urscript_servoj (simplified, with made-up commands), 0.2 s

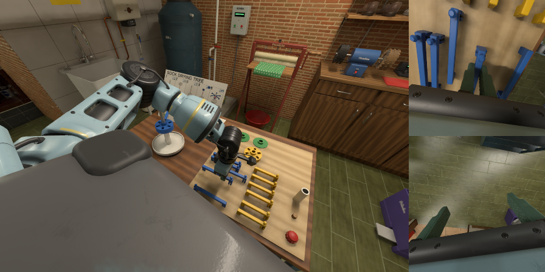R joints 114 74 -72 112 -76 114 -79, 367 -403 1197, 1 1 -100, 86 51 1, 110. L joints 107 39 -122 109 -97 61 -11, 416 196 882, 0 -1 -100, -99 -15 0, 11. Torso joints 495. Base. Head 39 44. Camera 108 52 1424, 56 46 -69, 63 -78 0
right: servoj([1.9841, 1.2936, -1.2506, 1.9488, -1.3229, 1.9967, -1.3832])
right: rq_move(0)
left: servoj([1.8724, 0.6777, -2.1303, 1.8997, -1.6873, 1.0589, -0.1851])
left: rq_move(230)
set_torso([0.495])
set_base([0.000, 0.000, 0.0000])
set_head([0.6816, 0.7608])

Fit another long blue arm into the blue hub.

right: servoj([1.9877, 1.2930, -1.2484, 1.9498, -1.3211, 1.9991, -1.3809])
left: servoj([1.9787, 0.7361, -2.1225, 1.9426, -1.6010, 1.1127, -0.1217])
left: rq_move(255)
set_head([0.6804, 0.7598])
